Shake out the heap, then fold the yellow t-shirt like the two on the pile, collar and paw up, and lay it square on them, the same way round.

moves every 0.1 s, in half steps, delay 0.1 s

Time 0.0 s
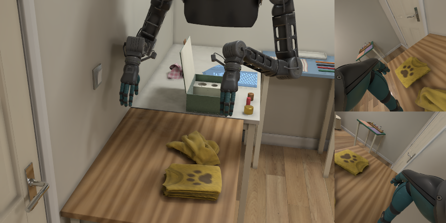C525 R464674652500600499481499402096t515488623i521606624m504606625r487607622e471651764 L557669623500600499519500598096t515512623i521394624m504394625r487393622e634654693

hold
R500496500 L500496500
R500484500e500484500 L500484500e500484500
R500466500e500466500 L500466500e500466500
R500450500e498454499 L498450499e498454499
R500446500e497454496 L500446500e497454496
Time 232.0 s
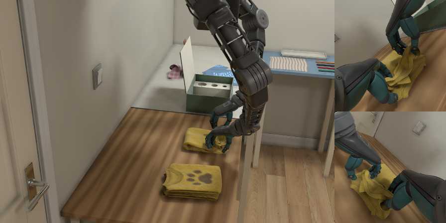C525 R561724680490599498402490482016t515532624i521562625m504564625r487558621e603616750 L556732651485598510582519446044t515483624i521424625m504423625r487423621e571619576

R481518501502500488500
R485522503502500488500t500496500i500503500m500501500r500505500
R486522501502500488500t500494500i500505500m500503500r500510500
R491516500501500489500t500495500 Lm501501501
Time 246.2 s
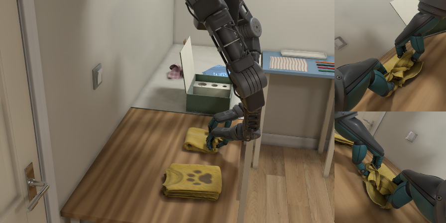C525 R558733681468595494407468483001t519545620i522561625m504560625r487557622e595625744 L553733653473594519579533448000t518455621i515439625m504443624r487443622e567623579

Lt502474485i504524490
hold
Rt502525487i500477491m501489496 Lt501473485m501509496r500504500
Li492522490m500510495
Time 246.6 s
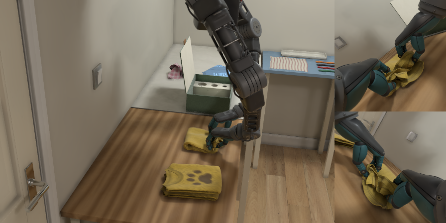C525 R558733681468595494407468483001t517545620i520561625m503560625r488557622e595625744 L553733652473594519579533448000t524457622i530441625m505443624r487444622e567623579

Rr500498500 Lt497470484i490521491m500510496
Rt502526486i500476490m501488495
Rr500497500 L499506497
R496502503 L499502497t497469483m500510495r501503499
R498496503t503526485m501488495 L499496497i489522490
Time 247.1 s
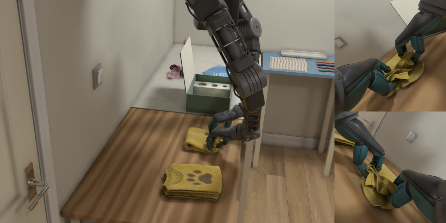C525 R558733681468595494407468483000t517545621i516561625m504559625r488556622e595625744 L553733652473594518579533448000t524457622i530441626m504444625r487445623e567623579

R498486503 L498488499r500503499
R498480503 L498482499r500503499
R498474503 L497476498
R501474503t503527485 L497474498
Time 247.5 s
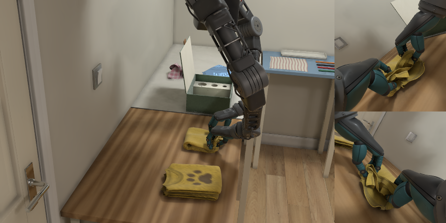C525 R558730681469595494407468483000t517545621i516561625m504559625r488555622e597623747 L553730652473595518579532448000t524457622i530441626m503445624r487448622e568621576

R499474502501500498500 L498474499498500499500
R498474503502500497500m501488495 L496476500497500496500
R496474503500502496500 L496476500496500495500
R495476504500502496500r500498499 L493474501497500496500
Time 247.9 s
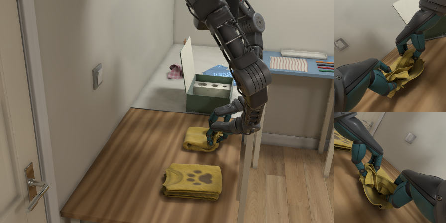C525 R558725681470595495406470482000t517545621i516561625m504559625r488555622e600620749 L552725652475595517580531448000t524457622i531441626m503445624r487448622e570618573

R494476503500500496500i504475490 L494474499497500496500
R494476503502500497500 L492474498497500496500
R494478503502500497500 L496480500497500498500
R494484503t503528484m501488494 L496484500498500499500
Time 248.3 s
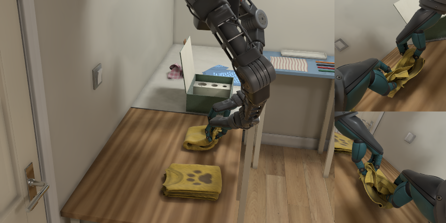C525 R557719682474596495405473483000t517544621i517561626m504559626r487554622e604616752 L551719652478596515581527447000t524457622i531441626m503445624r487448622e572613569

L497492501
hold
R500500500
hold
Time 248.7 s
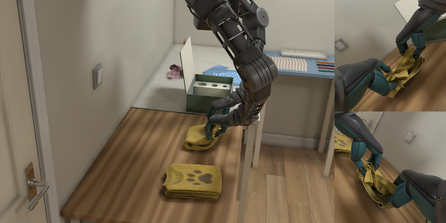C525 R556718682474597496405474483000t517544621i517561626m504559625r487554622e604615752 L551718652478597514581526447000t524457622i531441626m503445624r487448622e572613569

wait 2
Rm501487494
R500498500501500498500 L500498500498500499500
R496492500500500496500 L496492503497500496500
R493482501501500494500 L494482506496500495500
R488472500502500492500e511484513 L491472509495502493500
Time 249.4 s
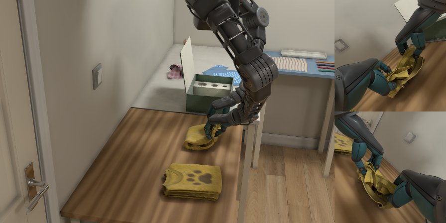C525 R556717682476597496405476483000t517544621i517560626m504558626r487554622e605614753 L550717652479597513581524447000t524457622i531441626m503445624r487448622e573612568

R489464499501500489500e517478511 L492464510494502490500
R490462501501500489500t503529484e517474510 L492460507494500490500e512474486
R496460500501500489500e513478514 L495458504495500493500e503480483
R497460501502500492500i503475489r500498500e503486524 L496458503495500493500e492486477
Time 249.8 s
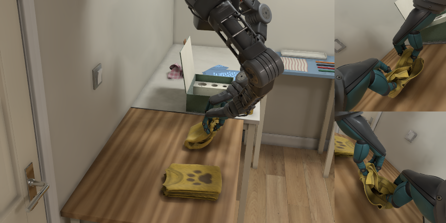C525 R554711682482598497403482482000t517544621i517560626m504558626r487554622e608610755 L549711653485598510582518446000t523457622i531441626m503445624r487448622e576608567

R496458500502500492500e495492529 L497460501495500493500e486490476
R497458501502500492500e492494530 L499458502495500493500e480492475
R498460499501500494500e491496529 L500460500494500494500m502509496e479494477
R498468499501500494500e492498523 L498468499496500495500e481498480
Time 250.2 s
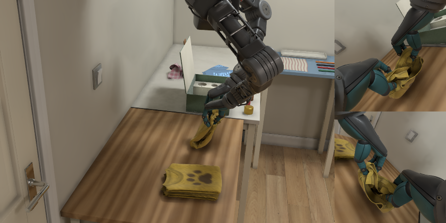C525 R554702682489599498402488482000t518544622i518561626m505558626r487553622e607608760 L549702654490599507583512445000t523457622i531441626m503445624r488448622e573605562

R498476499e493500517 L500476500497500496500e487498486
R500488500 L500488500t497468482
hold
L500500500
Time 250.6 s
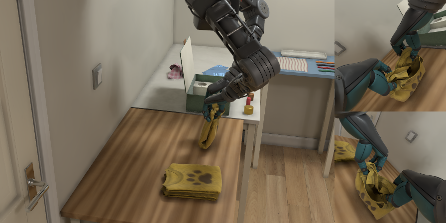C525 R554697682491600498402491482000t518544622i518561626m505558626r487553622e606608763 L549697654493600504583508445000t524458622i531441626m505445624r488448622e571605559

Lm500510495
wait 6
R500498500 L500498500
R500490500e500490500 L500490500e498492499
R500476500e500476500 L500476500e498476499
R500460500e500460500 L500462500e498462499
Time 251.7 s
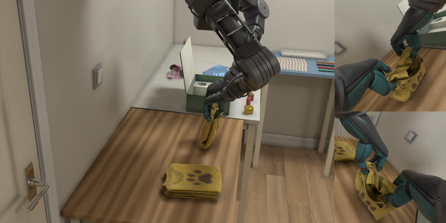C525 R554696682491600498402491482000t518544622i518561626m505558626r487553622e606606763 L549696654493600504583508445000t524457622i531441626m505445624r488448622e571603559

R500448500e501452503 L500450500e501452498
R500442500e503448504 L500442500e500448496
R500448500e502452501 L500448500e501450498
R500454500e500454500 L500454500e500454500
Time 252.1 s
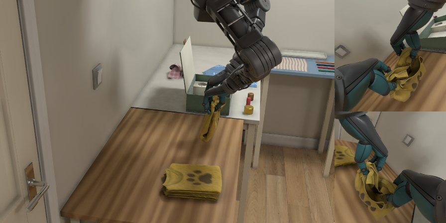C525 R554685682491600498402491482000t518544622i518561626m505558626r487553622e606596764 L549685654493600504583508445000t523457622i531441626m505445624r488448622e571593558

R500456500e500454500 L500456500e500454500
R500454500e500454500 L500454500e500454500
R500456500e500454500 L500456500e500454500
R500456500e500454500 L500456500e500456500
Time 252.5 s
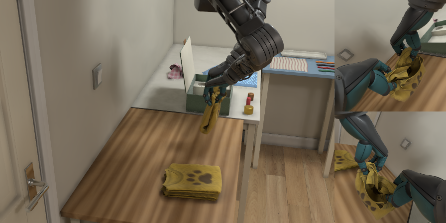C525 R554676682491600498402491482000t518544622i518561626m505558626r487553622e606586764 L549676654493600504583508445000t523457622i531441626m505445624r488448622e571583558

R500462500e498458499 L500462500e499458502
R500476500e497468496 L500474500e498468503
R500490500
hold
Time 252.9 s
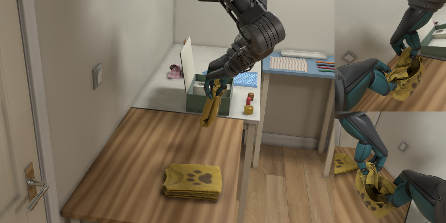C525 R554670682491600498402491482000t518544622i518561626m505558626r487553622e606580763 L549670654493600504583508445000t523457622i531441626m505445624r488448622e571578559

hold
hold
hold
hold
B500504501
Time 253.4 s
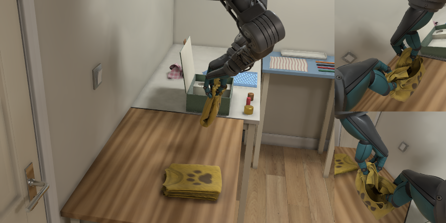C525 R554670682491600498402491482000t518544622i518561626m505558626r487553622e606580763 L549670654493600504583508445000t523457622i531441626m505445624r488448622e570577559

B500513503
B501526505
B502538507
B503548510
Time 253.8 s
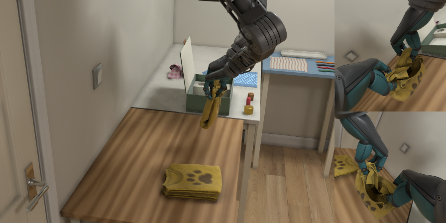C525 R552670674491600498402491481000t518544622i518561626m505558626r487553622e603580755 L547670645493600504584508446000t523457622i531441626m505445624r488448622e570577551

B503556512
B504563513
B505568514
B506571514
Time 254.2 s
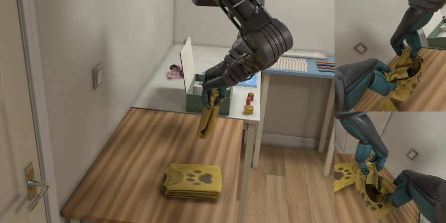C525 R548670653491600498403491478000t518544622i518561626m505558626r487553622e597580740 L544670625493600504585508449000t523458622i531441626m505445624r488448622e570577534

R500500500501500498500 B506571515
B507569514
B507566514
B507561513
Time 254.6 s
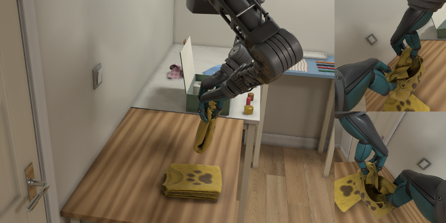C525 R541670622492600498404492473000t518544622i518561626m505558626r487553622e586580708 L538670593492600504588508453000t523458622i531441626m505445624r488448622e568577501

B507553511
B507544509
B505534507
B503523505
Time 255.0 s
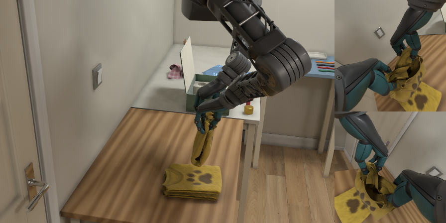C525 R537670603492600498405492471000t518544622i518561626m505558626r487553622e579580690 L535670574492600503589508455000t523458622i531441626m505445625r488448622e567577483

B502511502
hold
hold
hold
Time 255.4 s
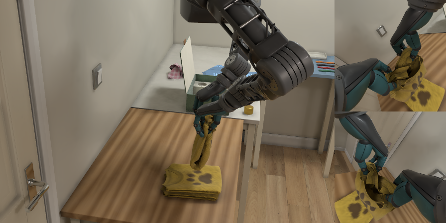C525 R536670601492600498405492470000t518544622i518561626m505558626r487553622e578580688 L534670572492600503589508455000t523458622i531441626m505445625r488448622e567577480

hold
hold
hold
R513500498 L513500498
R528500495 L528502495e492500493
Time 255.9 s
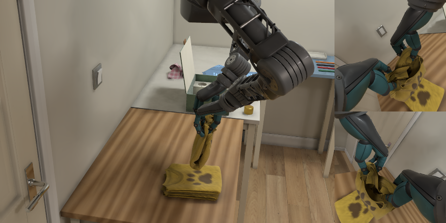C525 R537670601492600498405492470000t518544622i518561626m505558626r487553622e579580688 L535670572492600503589509455000t523458622i531441626m505445625r488448622e567577480

R549504490e503500495 L548504492e485504490
R555506487e492510498 L554506489
R557510488e494512494 L559510489
R553514491 L558514491
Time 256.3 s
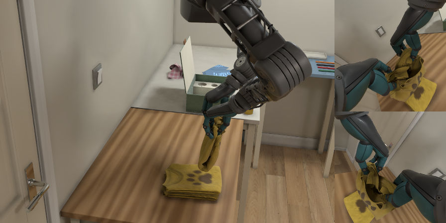C525 R547671599492600498405492470000t518544622i518561626m505558626r487553622e578581687 L545671570492600503589509455000t523458622i531441626m505445625r488448622e566577479

R549518490 L548518492
R543520492 L541520493
R536520493 L535522494
R531522494 L531524494
